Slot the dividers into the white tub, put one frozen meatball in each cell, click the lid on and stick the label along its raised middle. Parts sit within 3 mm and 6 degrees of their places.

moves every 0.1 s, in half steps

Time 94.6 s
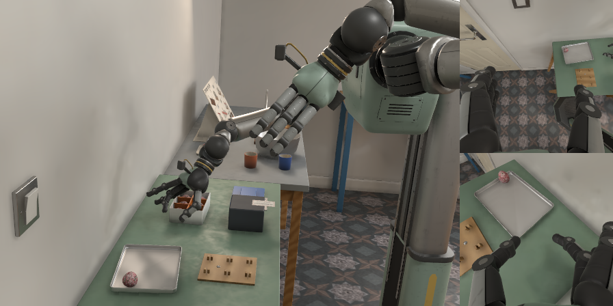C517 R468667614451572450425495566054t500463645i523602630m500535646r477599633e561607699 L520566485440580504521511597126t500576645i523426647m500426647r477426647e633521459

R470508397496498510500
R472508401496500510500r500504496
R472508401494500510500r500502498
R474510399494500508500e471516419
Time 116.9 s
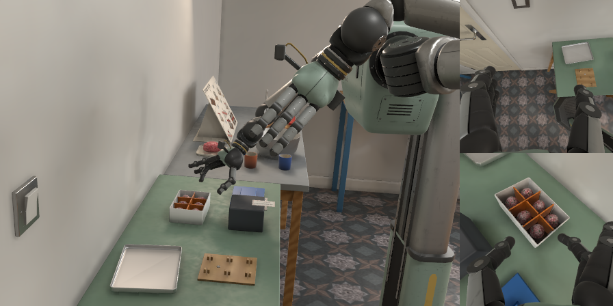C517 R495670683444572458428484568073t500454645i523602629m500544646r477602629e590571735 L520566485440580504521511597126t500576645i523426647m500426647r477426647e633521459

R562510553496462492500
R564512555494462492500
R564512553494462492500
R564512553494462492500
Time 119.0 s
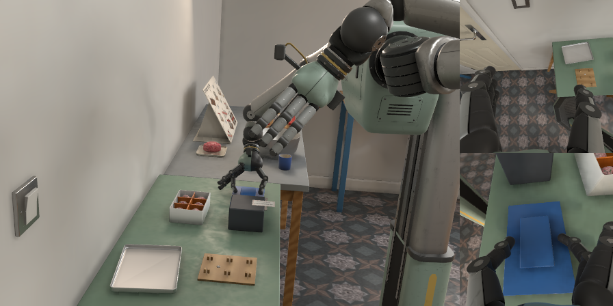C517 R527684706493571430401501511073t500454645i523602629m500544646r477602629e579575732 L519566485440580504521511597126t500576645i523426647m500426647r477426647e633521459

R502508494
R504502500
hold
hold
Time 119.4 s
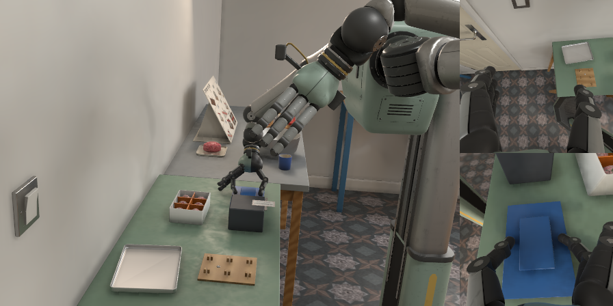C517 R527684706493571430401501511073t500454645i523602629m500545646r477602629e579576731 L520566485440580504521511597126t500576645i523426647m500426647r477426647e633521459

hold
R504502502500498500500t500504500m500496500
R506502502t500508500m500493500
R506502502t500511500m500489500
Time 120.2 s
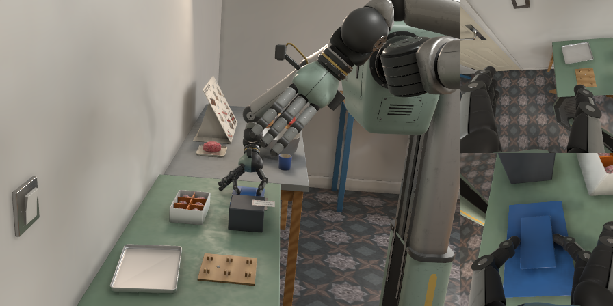C517 R527684706494571430401501510055t500462645i523602629m500535646r477602629e578576731 L520566485440580504521511597126t500576645i523426647m500426647r477426647e633521459

Rt500525493i500495504m500462487r500495505
Rt500535488i500494505m500451477r500494505
R504498500i500494505r500494505
R504482500t500536487i500494505m500450475r500492506
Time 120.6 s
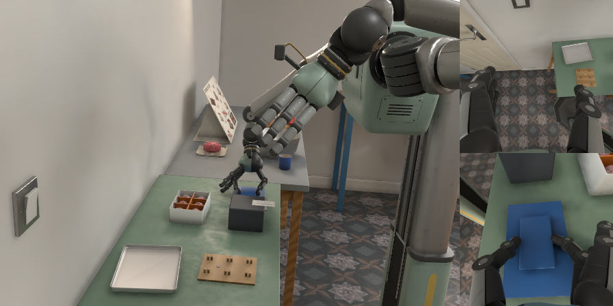C517 R527684706494571430401501510049t500465644i523596635m500532646r477594636e578576731 L519566485440580504521511597126t500576645i523426647m500426647r477426647e633521459

R500462500i500494505r500495504
R494440496i500494505
R487428485
R471428473
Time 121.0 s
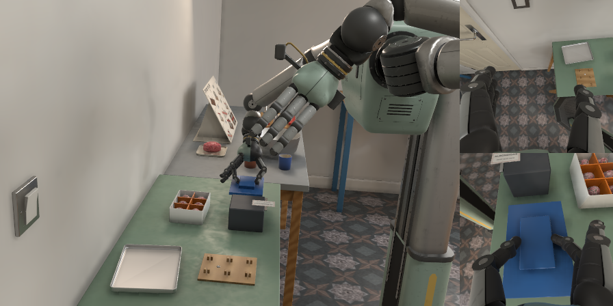C517 R525671704494572431401501510049t500465644i523589640m500532646r477590640e582567735 L520566485440580504521511597126t500576645i523426647m500426647r477426647e633521459

R454436460r500499500
R436454447
R427472439i500501499r500498501
R423484437498502500500r500495503e455532478
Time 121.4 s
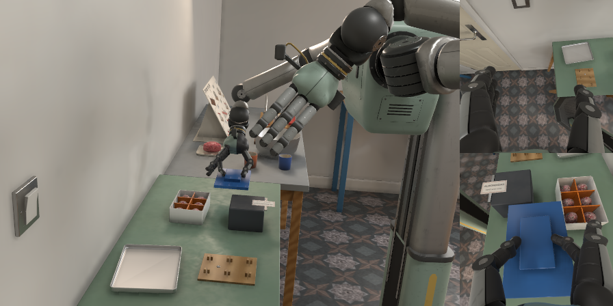C517 R510663693493571430401501510049t500465644i523587642m500532646r477588640e578567734 L520566485440580504521511597126t500576645i523426647m500426647r477426647e633521459

R421492435
R423498435
R423502433
R423504437502502500500
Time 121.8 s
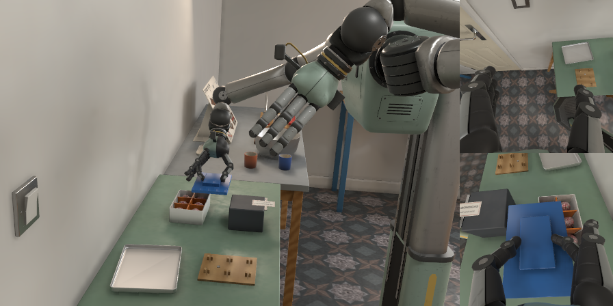C517 R492663679493571430401501511049t500465644i523584643m500532646r477584643e565576727 L520566485440580504521511597126t500576645i523426647m500426647r477426647e633520459

R427508439
R436512445500502502500
R444514454
R467516473
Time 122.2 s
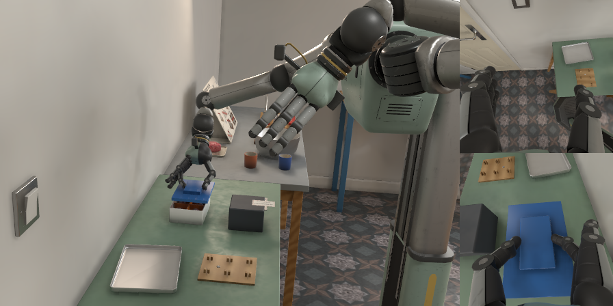C517 R478666668492571430401501512049t500465644i523584643m500532646r477584643e552582717 L519566485440580504521511597126t500576645i523426647m500426647r477426647e633520459

R485514485
R498512496
R502508500
hold
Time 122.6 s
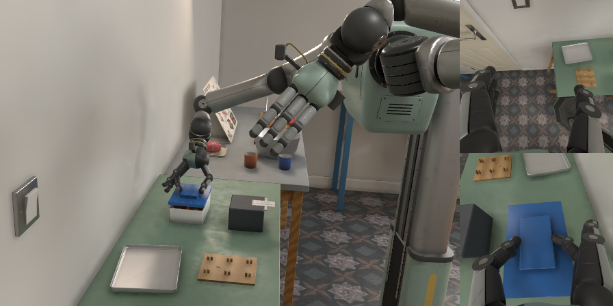C517 R477669667492571430401501512049t500465644i523584643m500532646r477584643e549583714 L520566485440580504521511597126t500576645i523426647m500426647r477426647e634520459

hold
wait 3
R502498500
R502502500
R502506500
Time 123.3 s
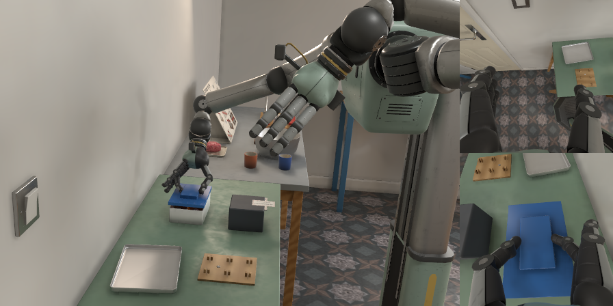C517 R477669667492571430401501512049t500465644i523584643m500532646r477584643e549583714 L520566485440580504521511597126t500576645i523426647m500426647r477426647e633520459

R502508500500502498500
R502508500
R502510500
R502510498
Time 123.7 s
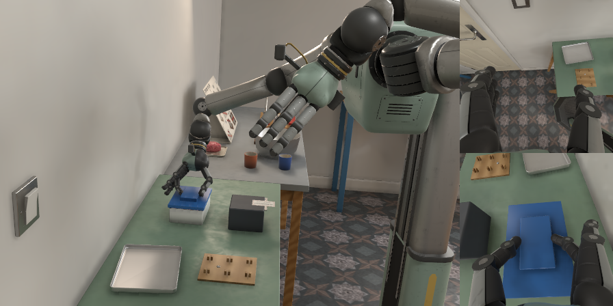C517 R477671667492571430401502513049t500465644i523584643m500532646r477584643e548584713 L520566485440580504521511597126t500576645i523426647m500426647r477426647e633520459

R502508500
R502508502
R502508500
R502508500
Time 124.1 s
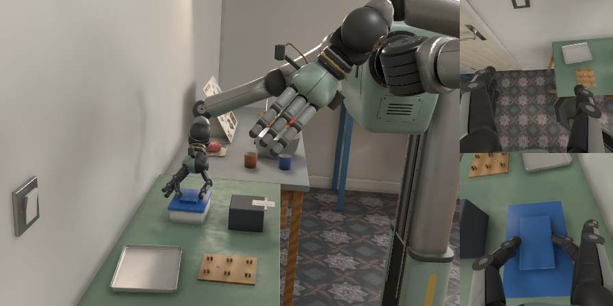C517 R477673667492571430401502513049t500465644i523584643m500532646r477584643e548585711 L520566485440580504521511597126t500576645i523426647m500426647r477426647e633520459

R504512500
R504516500
R504520500
R504524500
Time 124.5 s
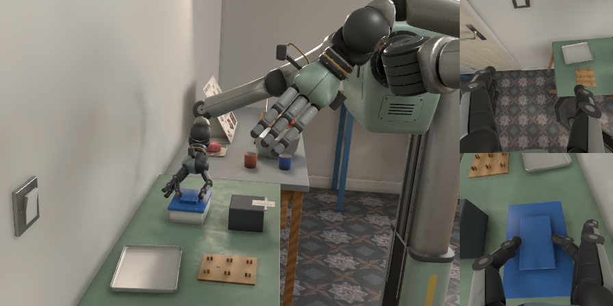C517 R477674667492571430401501513049t500465644i523584643m500532646r477584643e547585710 L520566485439579505521510597126t500576645i523426647m500426647r477426647e633520459

R500500502500500500500
R502500502502500500500
hold
hold
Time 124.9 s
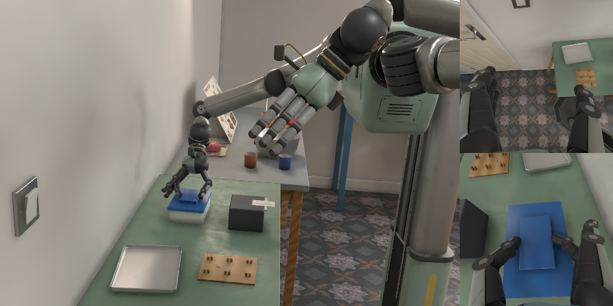C517 R477673667492571430401501513049t500465644i523584643m500532646r477584643e547585711 L519567485440580504521511597126t500576645i523426647m500426647r477426647e633521459

hold
hold
hold
R504504500
R504508500502500500500
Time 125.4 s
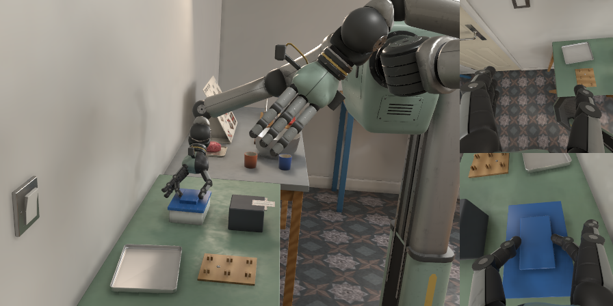C517 R477673667492571430401501513049t500465644i523584643m500532646r477584643e547585711 L520566485440580504521511597126t500576645i523426647m500426647r477426647e633520459

R504510502
R504514502
R504518502
R504522502
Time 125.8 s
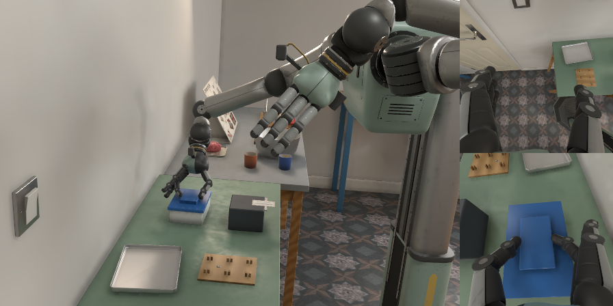C517 R477673667492571430401501513049t500465644i523584643m500532646r477584643e547585710 L520566484439579505521511597126t500576645i523426647m500426647r477426647e633520459

R504526502
R504528502
R504532502
R504534502
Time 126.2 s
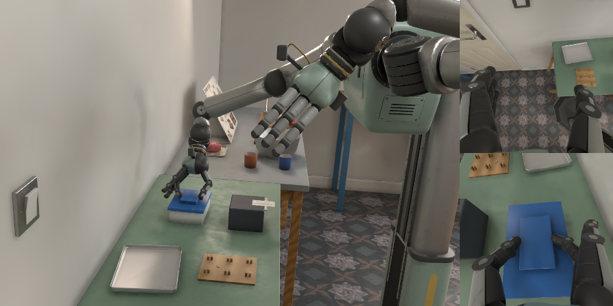C517 R477674667492570429401501513049t500465644i523584643m500532646r477584643e546585709 L520566484439579505521510597126t500576645i523426647m500426647r477426647e633520459

R504538502
R504542502
R504544502
R496504504500500500500
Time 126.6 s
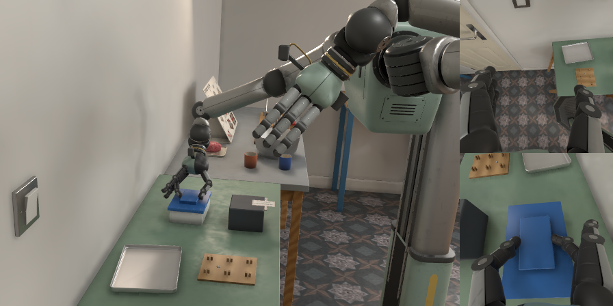C517 R477674667492570429401501513049t500465644i523584643m500531645r477584643e544585708 L521566484439579505521510597126t500576645i523426647m500426647r477426647e633520459

hold
R496504502
hold
hold
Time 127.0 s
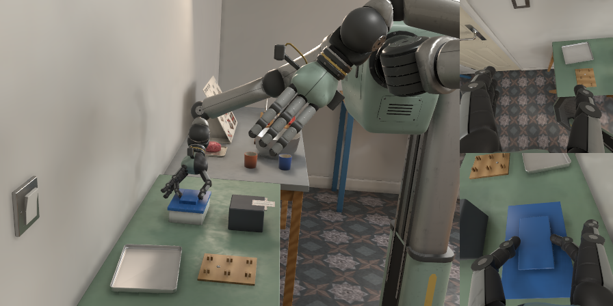C517 R476674667492570429401502513049t500464644i523584643m500530645r477584643e546585709 L520566485440580504521511597126t500576645i523426647m500426647r477426647e633521459

hold
Rt500520496i500502499m500473492 L500500502
R498502502t500499500i500501500m500499500
Rm500500501
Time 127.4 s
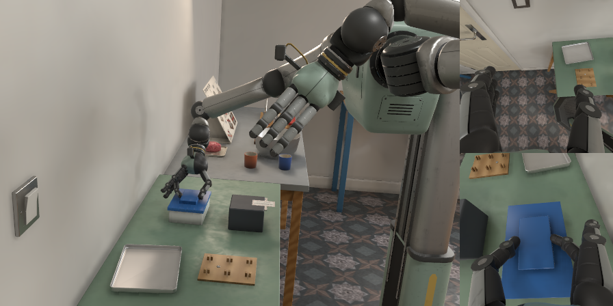C517 R476674667492570429401502513050t500463644i523585643m500531646r477584643e545585709 L520566485440580505521510597126t500576645i523426647m500426647r477426647e633520459

R500500502m500501500
R502484500t500501500i500499500m500501500
R502466500t500501500i500501500m500502500r500501499
R502442502t500497500i500503498m500507500r500504497
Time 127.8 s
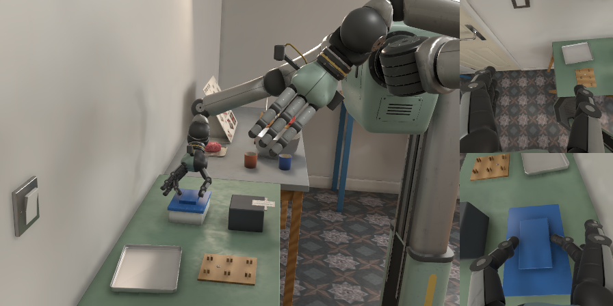C517 R476670667492570429401501513053t500461644i523584643m500532646r477583643e547584712 L519566485440580504521511597126t500576645i523426647m500426647r477426647e633521459

R504432500t500493500i500511493m500511500r500512492
R504428500t500492501i500511492m500511501r500513491
R504434500i500510493r500512491
R502448500t500497500i500505496r500509493
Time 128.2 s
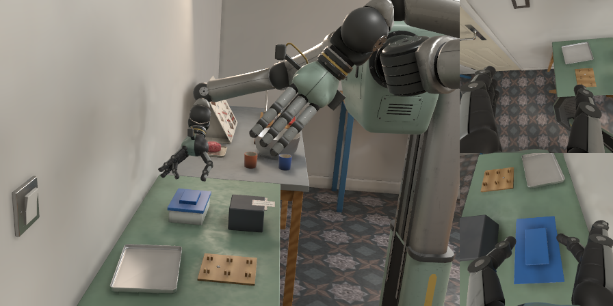C517 R476656667491570429401501513071t500455645i523594637m500543647r477596634e552579718 L520566485440580504521511597126t500576645i523426647m500426647r477426647e633520459

R502468500t500499500i500505496r500506495
R502482500i500504497r500504497
R502490500i500504497
Ri500504496
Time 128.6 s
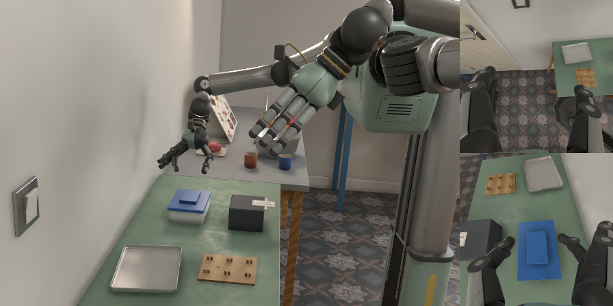C517 R476651667492570429401501513072t500454645i523599633m500544647r477602629e552578719 L519566485440580504521511597126t500576645i523426647m500426647r477426647e633520459

Ri500504496
R502498500
hold
B500500499
B501497490
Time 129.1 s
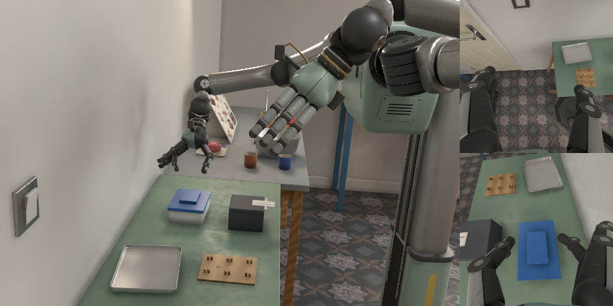C517 R476651667492570429401501513072t500454645i523598633m500544647r477602629e552578719 L519566485440580505521511597126t500576645i523426647m500426647r477426647e633520459

B502493473
B504489456
B505486444
B505484439
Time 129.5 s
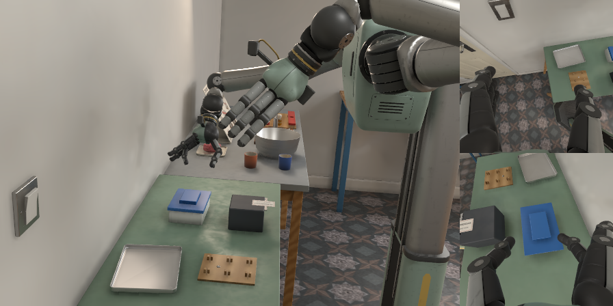C517 R482651683485570431403501522072t500454645i523598633m500544647r477602629e566578730 L508567497440579511530510595126t500576645i523426647m500426647r477426647e615520461

B505484440
B505486448
B503490461
B501495479
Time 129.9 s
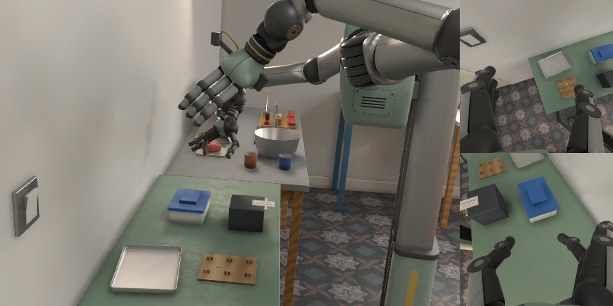C517 R498651713473570434408502540072t500454645i523598633m500544647r477602629e587578742 L491566527443580521547511588126t500576645i523426647m500426647r477426647e593520469

hold
hold
hold
hold
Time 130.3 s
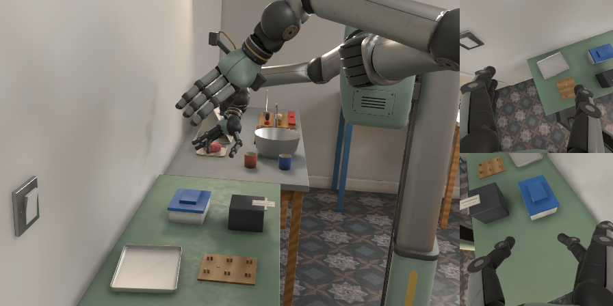C517 R500651713472570434409501541072t500454645i523598633m500544647r477602629e588578742 L490566526443580521548510587126t500576645i523426647m500426647r477426647e592520469

hold
hold
hold
hold
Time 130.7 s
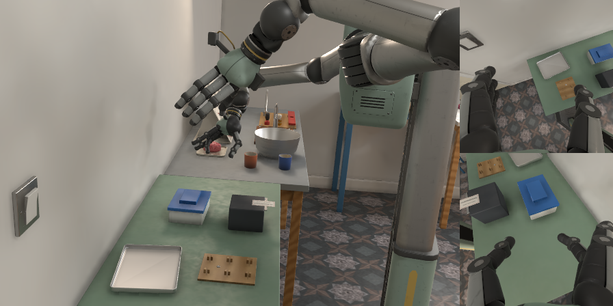C517 R500651714472570434409502541072t500454645i523598633m500544647r477602629e588578742 L490566527443580521548511587126t500576645i523426647m500426647r477426647e592520469

hold
R504498496
R513498489504500506500t500504500m500496500
R525498475507500514500t500507500m500493500
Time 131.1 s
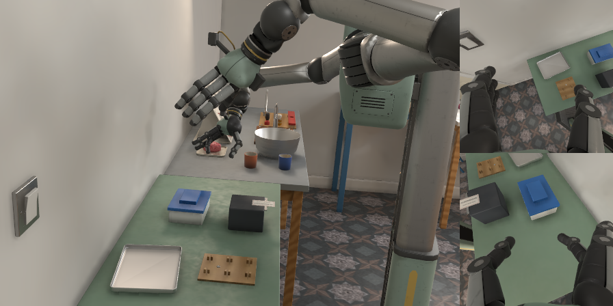C517 R500651713472570435409501541072t500454645i523598633m500544647r477602629e590578743 L490566527443580521548511587126t500576645i523426647m500426647r477426647e592520469

R544494460513500521500t500510500m500490500
R556492446517500527500t500512500m500489500
R565490437517502533500t500512500m500488500
R565490433517502535500t500512500m500488500
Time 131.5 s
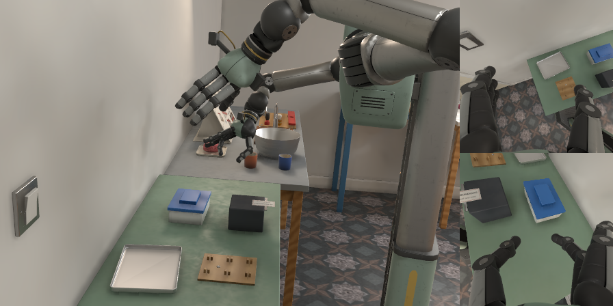C517 R511650702457571444411478539048t500465645i523598633m500532647r477602629e613575747 L490566527443580521548511587126t500576645i523426647m500426647r477426647e592521469

R561490433517500533500t500512500m500488500
R561492433519500533500t500511500m500494500
R561494435519500535500t500506500m500494500
R563494435517500535500t500501499m500497499
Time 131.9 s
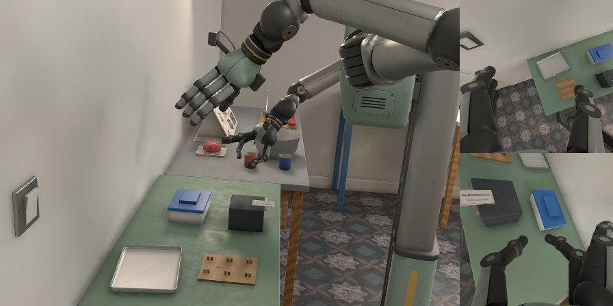C517 R522649690443567453418454535028t500476645i523598633m500522647r477602629e627564749 L490566527443580521548510587126t500576645i523426647m500426647r477426647e591520469

R563492435517500533500t500506498i500503497m500488496r500498501
R561492437519502533500t500502500i500504496m500499500r500500499
R561494437519502533500t500505499i500504497m500494498r500499501
R563494437519502535500t500500501i500502498m500504502r500502499
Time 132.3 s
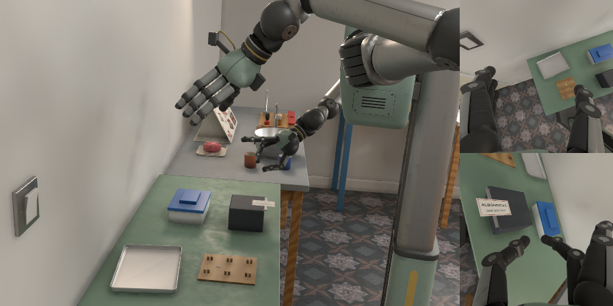C517 R536647673426556462434430526018t500480644i523598633m500516645r477602630e634565747 L490566527443580521548511587126t500576645i523426647m500426647r477426647e591520469

R563494439519502535500i500504496e548560462
R561494441519502533500i500503497
R561494439521502533500
R561496439521502535500
